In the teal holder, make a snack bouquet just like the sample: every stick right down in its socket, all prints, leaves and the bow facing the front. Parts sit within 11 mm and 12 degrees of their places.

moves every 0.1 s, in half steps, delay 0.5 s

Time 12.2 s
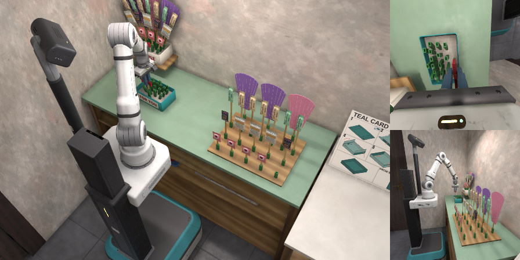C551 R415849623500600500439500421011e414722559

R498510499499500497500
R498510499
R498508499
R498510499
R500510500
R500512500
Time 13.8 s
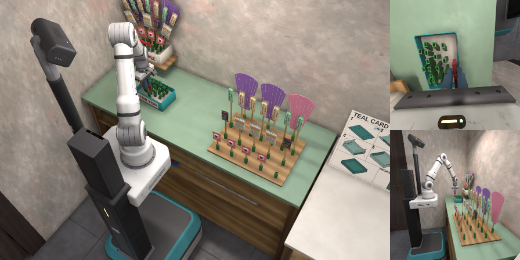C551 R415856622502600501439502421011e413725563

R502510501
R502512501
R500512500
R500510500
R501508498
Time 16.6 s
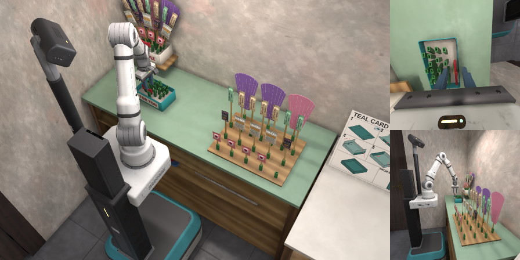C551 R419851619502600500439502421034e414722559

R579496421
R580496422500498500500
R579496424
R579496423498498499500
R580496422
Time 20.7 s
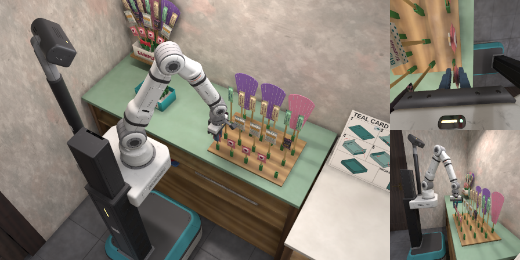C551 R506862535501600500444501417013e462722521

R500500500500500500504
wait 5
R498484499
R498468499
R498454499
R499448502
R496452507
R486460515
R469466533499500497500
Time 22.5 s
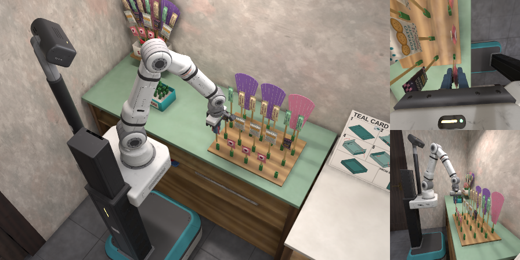C551 R504848537501600500444501417012e451716519

R421492584496502495500
R421494584498502496500
R421494584499500495500
R421494584497500494500
R423492585497500494500
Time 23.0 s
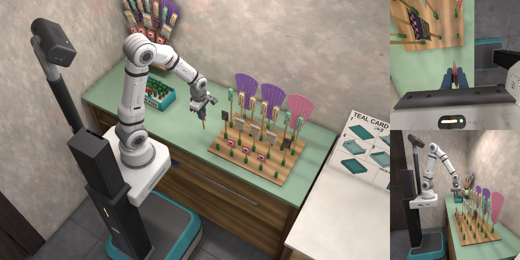C551 R486843556507600497444501417012e436712522

R423494585496500495500
R421494584496502495500
R421494584497502494500
R423492585497500494500
R421494584497500494500
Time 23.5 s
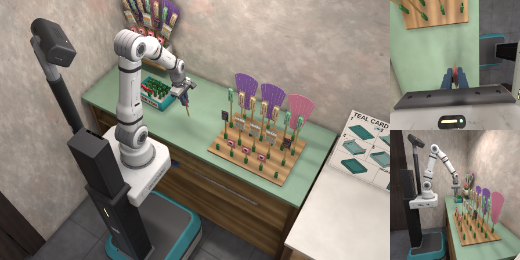C551 R466841578514599493444502417012e428711529

R421494584496500495500
R421494584496500495500
R421492584497502494500
R421494584497502494500
R419494583496502495500
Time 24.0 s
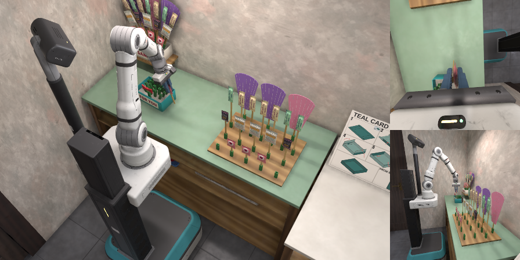C551 R445839599520597489443502418012e421714541

R418496577496502495500
R416498576496502495500
R416504573496502495500
R421518568495504497500
R431530555495504497500
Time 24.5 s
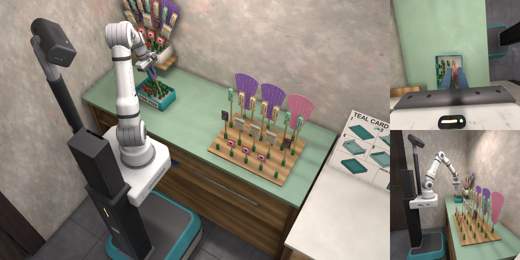C551 R424837621526596485443503418012e412721556

R449532540497504498500
R469524526
R487514511500502500500
R496504502
R500500500
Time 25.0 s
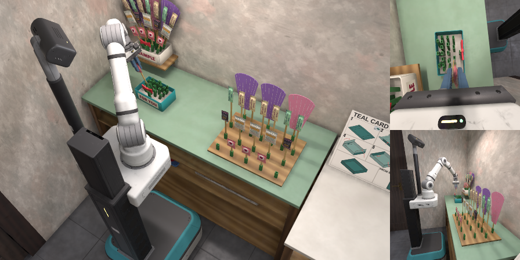C551 R403839639529594480440501420012e401733572

hold
hold
R501502498
R504504498
R505504496
R505504496
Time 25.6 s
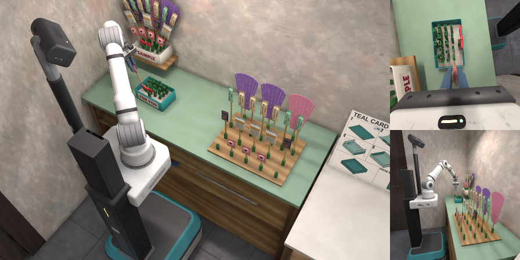C551 R397843644529593478439501421012e397740579

R502506497
R502508497
R504510498
R504510498
R504510498
R504510498
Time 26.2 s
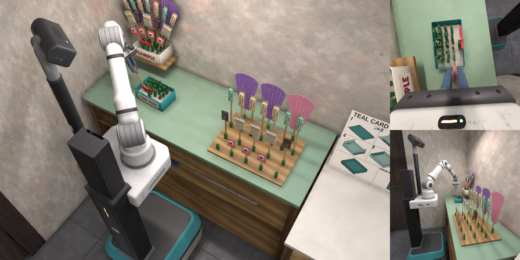C551 R398844644529593478439501421012e397740579

R504512498
R504512498
R504510498
R504510498
R504510498
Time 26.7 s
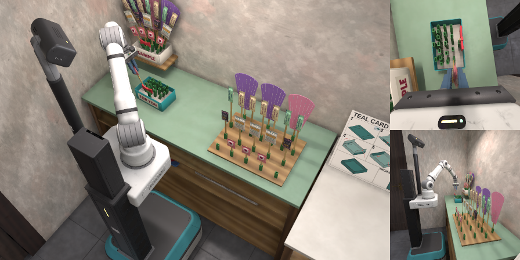C551 R398847643529593478439501421012e398741579

R504510498
R504510498
R504510498
R504510498
R504512498
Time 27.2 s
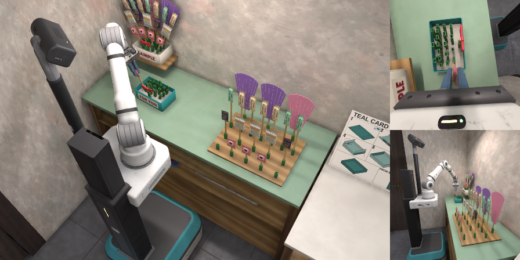C551 R399850642529593478439501421012e398742580

R504510498
R504508498
R504506498
R503506499
R503506499
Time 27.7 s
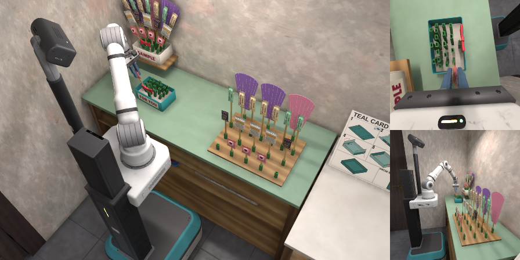C551 R400852641529593478439501421012e398742581

R503508499
R500500500
hold
hold
hold
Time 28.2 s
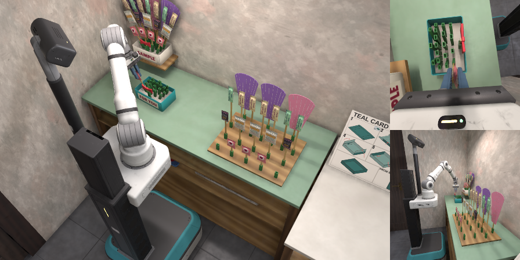C551 R401854641529593478439501421012e398743581

hold
hold
R500500500500500500514
hold
hold
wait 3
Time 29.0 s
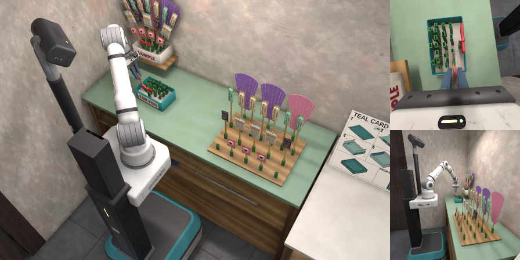C551 R401854641529593478439501421012e398743581

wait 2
R495486504
R491470508
R485454510
R485448510
R494450503
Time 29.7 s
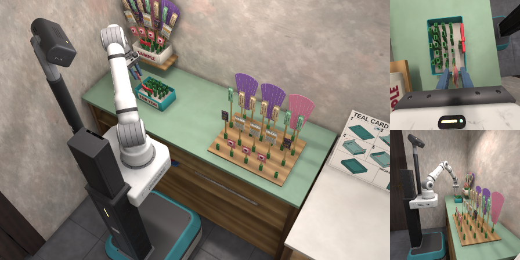C551 R401854641529593478439501421026e398743581

R507458492500500500507
R527462474502500501500
R544466456503498502500
R563476439502498504500
R574488429502500504500
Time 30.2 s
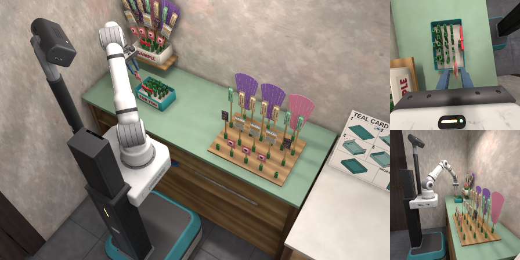C551 R398845643529593478439501421026e398741579

R578496425504500505500
R579500421504500505500
R579504421503498506500
R579506421501498505500
R578506422502498504500
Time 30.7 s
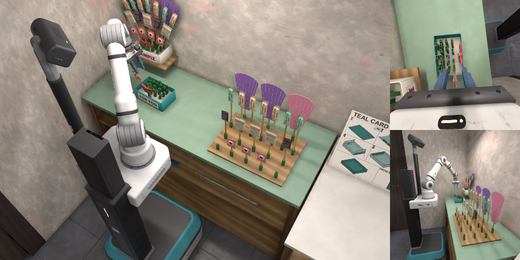C551 R409837633528594480440501420033e403731570

R579504421504500505500
R579504421504500505500
R579506421504498505500
R576506421502498504500
R576506421502500504500
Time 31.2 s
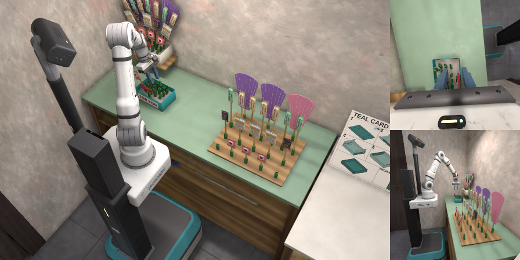C551 R429838613523596484440501420033e413720554

R578506423503500506500
R579506424503498506500
R579504424504498505500
R579504424502498504500
R579506424502500504500
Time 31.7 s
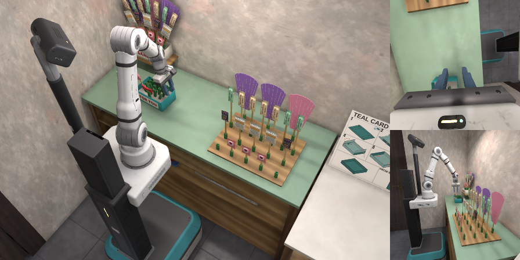C551 R450839592519597488441501419033e421714540

R579508424502500504500
R579506424504498505500
R579506424504498505500
R580506422502498504500
R580506422502498504500
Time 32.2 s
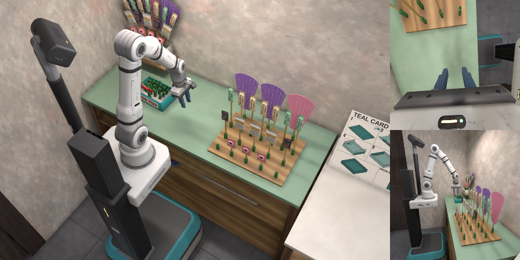C551 R471841572513599491442500419033e428711529

R581506425503500506500
R581508425503500506500
R583508426502498504500
R582510427502498504500
R580510433503498506500
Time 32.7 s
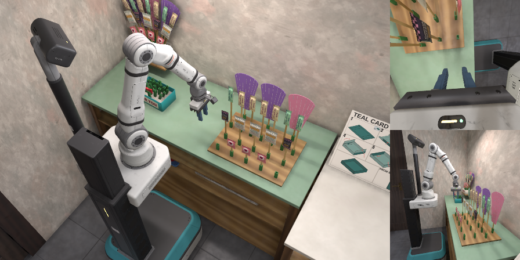C551 R491843552508600495443501418033e436712523

R575514442
R556514459501500503500
R536510474502500501500
R517504487
hold
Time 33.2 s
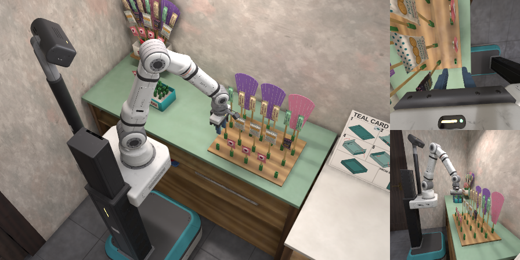C551 R512845532503600499444501417033e450715517

hold
hold
R502500501
hold
R500508500
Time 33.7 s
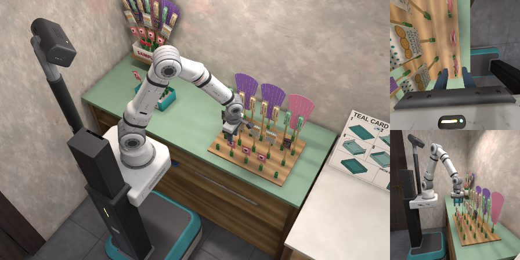C551 R523847524500600501444501417033e460720514

R500518500
R500532500
R500542500
R500546500
R500544500
R500536500
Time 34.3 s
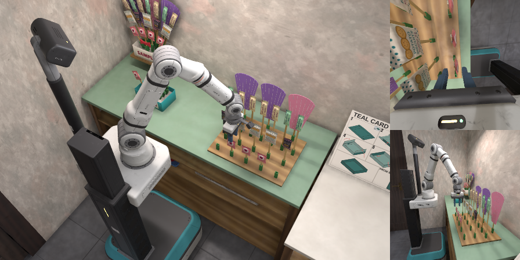C551 R523848524501600501444501417033e461720514

R500524500
R500512500
hold
hold
R500498500500500500475
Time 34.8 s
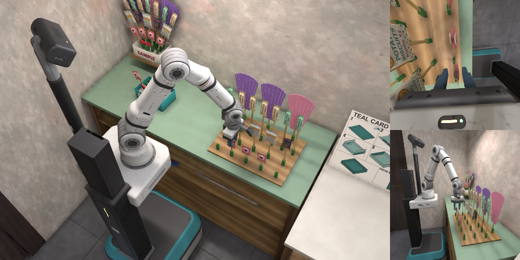C551 R523858524501600501444501417033e468724515

hold
hold
hold
hold
hold
R500500500
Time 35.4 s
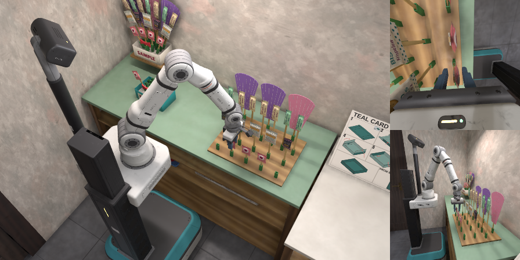C551 R523862524501600501444501417033e470726515

R500500500500500500495
hold
R500500500500500500504
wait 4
R500484500
R500468500
R500454500
R499448502
R494452506
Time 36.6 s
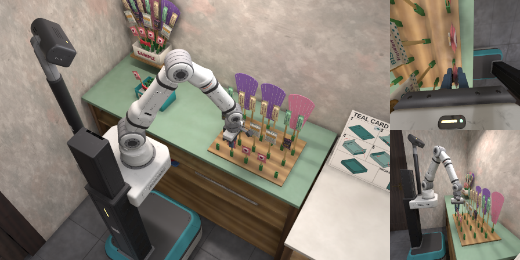C551 R523861524501600500444501417012e470726515

R485460514
R467466532
R450468550
R433474567499500497500
R423480576499502497500
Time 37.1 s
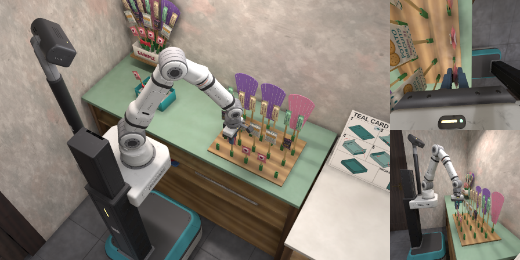C551 R523853524501600501444501417012e464722514

R420486581
R420490581500502500500
R420492581498502499500
R419490583
R419490583501500498500
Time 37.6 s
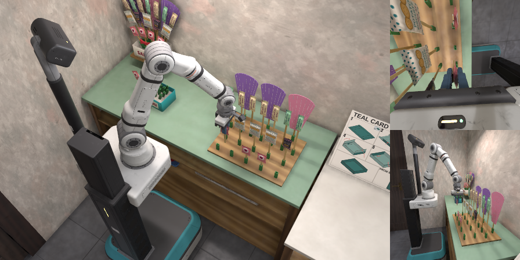C551 R513844534502600500444501417012e452716517

R420492581501500498500
R419492580
R418492582500502500500
R419492583499502497500
R419492583
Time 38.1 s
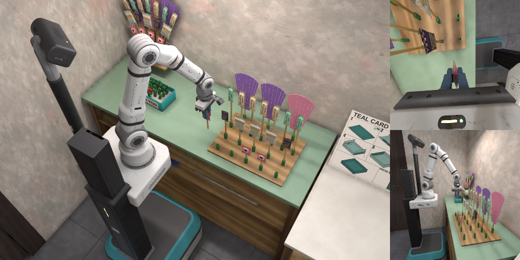C551 R492841555504600498443500418012e438712523

R419492583500502500500
R419492583500502500500
R419492583
R419492583501500498500
R419492583499502497500
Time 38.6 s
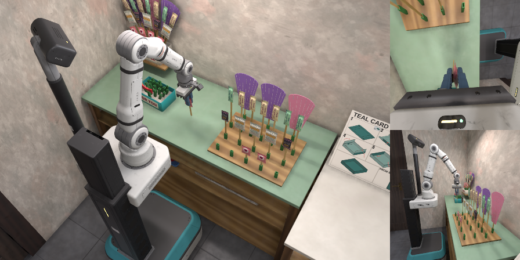C551 R471839576506600497442501418012e429711528

R419492583
R419492583
R419492583500502500500
R418494582498502499500
R416498581498502499500
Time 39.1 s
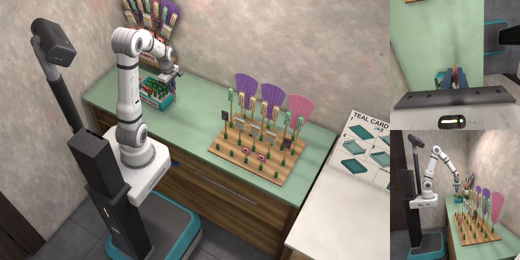C551 R449837597508600497441502419012e423713536

R422508575498502499500
R429516563498502499500
R446518545
R464514530
R483506513
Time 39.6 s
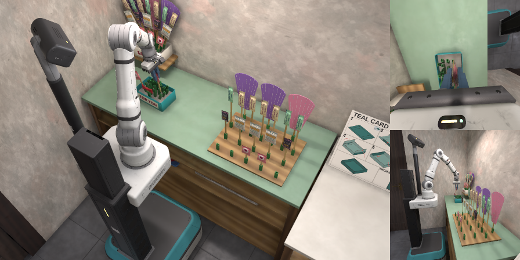C551 R428835618510599495440502420012e416717549

R495502504499500502500
hold
hold
R500500500
R500504500
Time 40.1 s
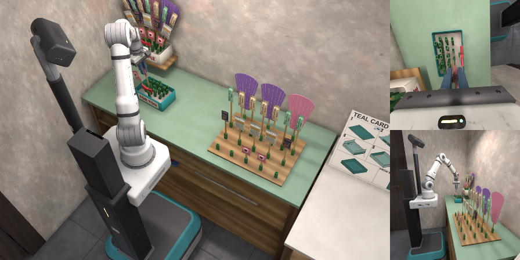C551 R412838632511599493439501421012e410724561

R502506501
R503508499
R503508499
R501510498
R500512500
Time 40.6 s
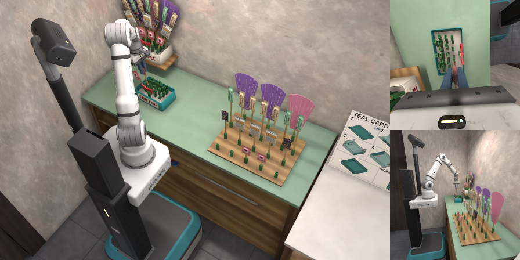C551 R411838633510599493439500421012e410725562

R501512498
R501512498
R503510499
R503512499
R503512499501500498500
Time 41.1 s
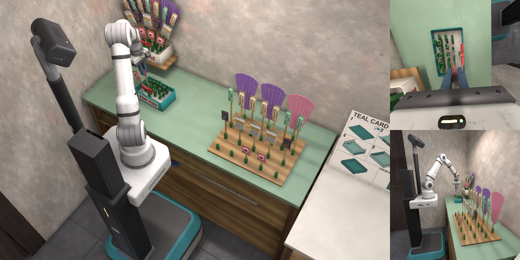C551 R412840633510599493439500421012e410725563

R501512498
R500510500
R502510501
R502510501
R503512499
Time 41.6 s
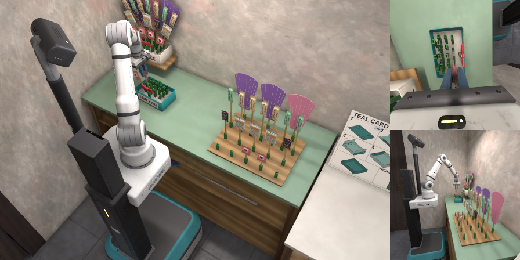C551 R412843633510599492439500421012e410726565

R503512499
R503512499
R503512499
R503512499
R502510501
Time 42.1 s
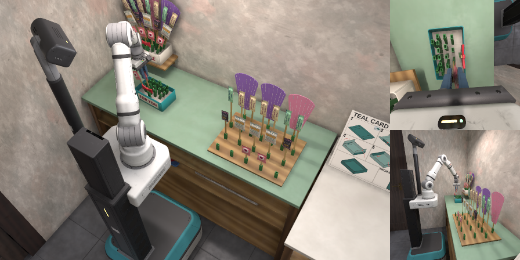C551 R412846633510599493439500421012e410727566

R502508501
R502506501
R502506501
R500500500
hold
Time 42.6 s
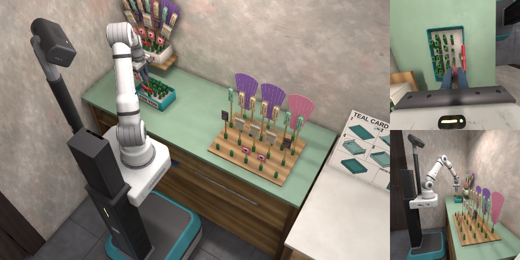C551 R412850632510599493439501421012e410729568

R500500500500500500500
hold
hold
hold
R500500500500500500514
